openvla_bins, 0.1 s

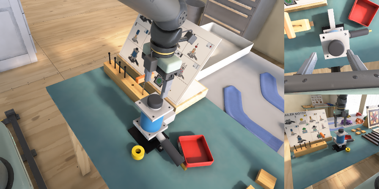R 41 -27 605, -9 70 71, 56 63 -55, 72. Camera 1474, 9 -70 -71

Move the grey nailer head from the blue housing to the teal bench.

129 133 130 129 126 126 166
